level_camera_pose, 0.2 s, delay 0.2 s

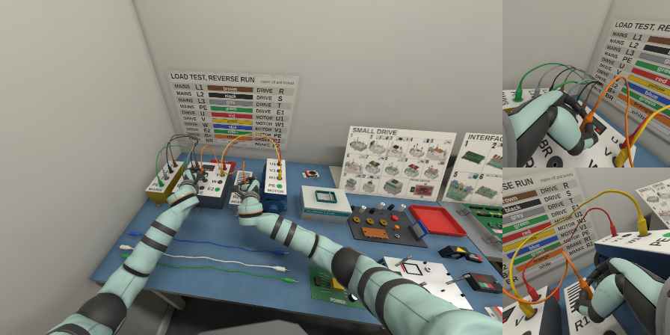R -27 503 486, -58 39 72, 77 -3 64, 1, tips 15 30 89, 16 49 91, 5 37 52. L -188 468 507, 51 39 77, 83 3 -56, 1, tips 15 -29 90, 15 -48 91, 5 -37 53. Base. Head -7 36. Camera 602, 1 66 75, 100 -1 0
R493626371442539572577497564001t500500500i500500500m500500500 L453617377551539577583503444001t500500500i500500500m500500500 B500500500 E500500

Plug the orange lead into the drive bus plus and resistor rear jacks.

R493626371442539572577497564000t502505498i501493495m500501500 L453617377551539577583503444000t501493498i502509495m500499499
